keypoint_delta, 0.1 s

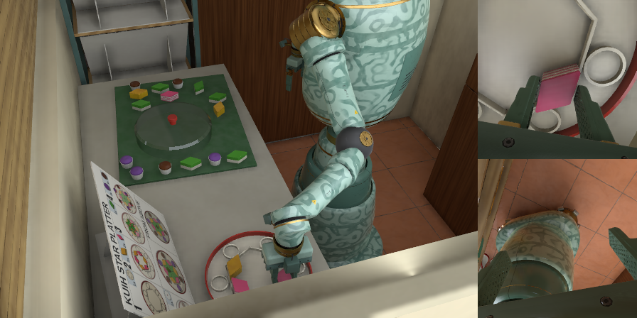R 230 1041 1610, -1 100 -1, 56 1 83, 110. L 113 1003 672, 0 100 0, 97 0 23, 41. Base. Camera 1034, 0 67 74, 100 0 0

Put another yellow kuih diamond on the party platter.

R500500500 L499496500508500502491501498 B500500500
